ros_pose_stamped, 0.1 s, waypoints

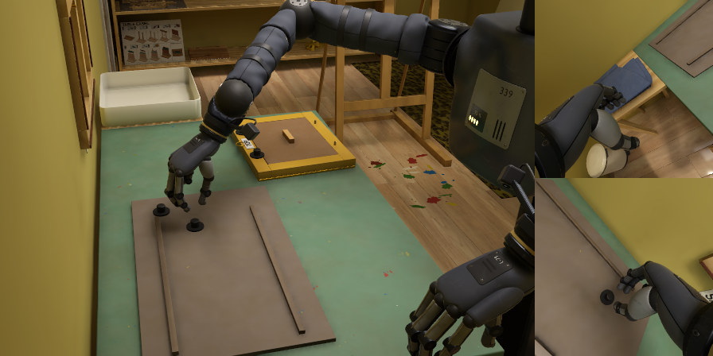R 637 -212 63, 0 -1 -100, 99 16 0, 22, tips 15 28 125, 24 65 125, 6 66 126, -10 41 66, -21 39 59. L 470 390 173, 1 0 -100, -98 17 -1, 72, tips 15 -3 125, 21 -90 125, 4 -91 125, -12 -91 122, -28 -93 108. Camera 865 807 688, -31 -82 -48, -93 36 0
right_pose: {position: {x: 0.6365, y: -0.2121, z: 0.0635}, orientation: {x: 0.649, y: 0.761, z: -0.002, w: 0.002}}
right_gripper: {position: 0.0218}
right_thumb: {thumb_x: 0.0147, thumb_y: 0.0284, thumb_z: 0.1247}
right_index: {index_x: 0.0239, index_y: 0.0649, index_z: 0.1249}
right_middle: {middle_x: 0.0064, middle_y: 0.0655, middle_z: 0.1255}
right_ring: {ring_x: -0.0099, ring_y: 0.0406, ring_z: 0.0662}
right_little: {little_x: -0.0211, little_y: 0.0392, little_z: 0.0591}
left_pose: {position: {x: 0.4705, y: 0.3902, z: 0.1732}, orientation: {x: -0.643, y: 0.766, z: -0.004, w: 0.001}}
left_gripper: {position: 0.0724}
left_thumb: {thumb_x: 0.0149, thumb_y: -0.0031, thumb_z: 0.1248}
left_index: {index_x: 0.0210, index_y: -0.0903, index_z: 0.1253}
left_middle: {middle_x: 0.0041, middle_y: -0.0907, middle_z: 0.1252}
left_ring: {ring_x: -0.0124, ring_y: -0.0913, ring_z: 0.1216}
left_little: {little_x: -0.0279, little_y: -0.0931, little_z: 0.1078}

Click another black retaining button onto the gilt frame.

right_pose: {position: {x: 0.6372, y: -0.2038, z: 0.0574}, orientation: {x: 0.656, y: 0.755, z: 0.000, w: 0.002}}
right_gripper: {position: 0.0216}
right_thumb: {thumb_x: 0.0148, thumb_y: 0.0284, thumb_z: 0.1248}
right_index: {index_x: 0.0238, index_y: 0.0641, index_z: 0.1249}
right_middle: {middle_x: 0.0063, middle_y: 0.0656, middle_z: 0.1255}
right_little: {little_x: -0.0215, little_y: 0.0388, little_z: 0.0587}
left_pose: {position: {x: 0.4696, y: 0.3905, z: 0.1724}, orientation: {x: -0.643, y: 0.766, z: -0.005, w: 0.000}}
left_thumb: {thumb_x: 0.0154, thumb_y: -0.0037, thumb_z: 0.1248}
left_index: {index_x: 0.0210, index_y: -0.0905, index_z: 0.1253}
left_middle: {middle_x: 0.0041, middle_y: -0.0900, middle_z: 0.1249}
left_ring: {ring_x: -0.0124, ring_y: -0.0910, ring_z: 0.1216}
left_little: {little_x: -0.0275, little_y: -0.0931, little_z: 0.1077}
